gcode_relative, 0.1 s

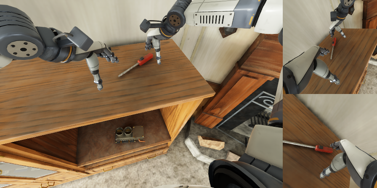R 564 -190 71, 0 1 -100, 99 15 0, 96, tips 15 -12 123, 21 106 124, 4 106 125, -13 107 122, -28 104 102. L 425 14 130, -1 -24 -97, -85 51 -12, 96, tips 15 12 123, 21 -106 124, 4 -106 125, -12 -107 122, -28 -104 102. Camera 112 -18 396, 59 -15 -79, -25 -97 0

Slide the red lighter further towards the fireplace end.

T1 G91 G1 X0.7 Y1.3 Z-1.0 A-0.5 B0.0 C-0.1 S96.0
